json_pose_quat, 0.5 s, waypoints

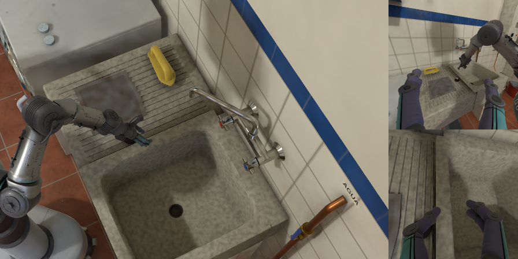R 357 -409 283, 27 -56 -78, -69 -68 25, 35, tips 0 -23 96, 8 23 97, -8 23 97. L 281 78 513, 31 -95 -7, -95 -31 -6, 83, tips 0 50 96, 8 -49 97, -8 -49 97. Camera -224 -692 1738, 41 9 -91, 31 -95 5
{"right": {"position": [0.357, -0.409, 0.283], "rotation": [0.228, 0.886, -0.327, 0.238], "gripper": 0.035, "thumb": [0.000, -0.023, 0.096], "index": [0.008, 0.023, 0.097], "middle": [-0.008, 0.023, 0.097]}, "left": {"position": [0.281, 0.078, 0.513], "rotation": [0.382, 0.579, -0.447, 0.565], "gripper": 0.083, "thumb": [0.000, 0.050, 0.096], "index": [0.008, -0.049, 0.097], "middle": [-0.008, -0.049, 0.097]}}

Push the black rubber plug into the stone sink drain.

{"right": {"position": [0.378, -0.343, 0.252], "rotation": [0.192, 0.738, -0.618, 0.192], "gripper": 0.036, "thumb": [0.000, -0.024, 0.096]}}
